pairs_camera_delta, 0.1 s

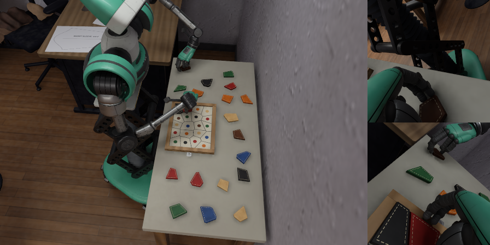R 17 -85 1531, 1 52 85, 7 -85 52, 51, tips 15 13 124, 24 79 126, 6 79 126, -10 42 57, -22 41 52. L -2 -337 1745, 0 61 80, 72 -55 42, 49, tips 15 -15 125, 24 -79 125, 6 -78 125, -10 -40 66, -22 -39 60. Base. Camera 1196, 0 -61 -79

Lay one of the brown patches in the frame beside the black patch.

R: position x=+1 y=-6 z=-15 rotation rx=+0.0 ry=+0.6 rz=+0.8 grip=+9 thumb thumb_x=+0 thumb_y=-5 thumb_z=+0 index index_x=+0 index_y=+6 index_z=+0 middle middle_x=+0 middle_y=+7 middle_z=+0 ring ring_x=+0 ring_y=-1 ring_z=+2 little little_x=+0 little_y=+0 little_z=+2 | L: position x=+1 y=+1 z=+1 rotation rx=+0.1 ry=+0.2 rz=-0.1 grip=-8 thumb thumb_x=+0 thumb_y=-4 thumb_z=+0 index index_x=+0 index_y=+5 index_z=+0 middle middle_x=+0 middle_y=+5 middle_z=+0 little little_x=+0 little_y=+0 little_z=+0 | base forward=+0 left=+0 turn_left=+0.0
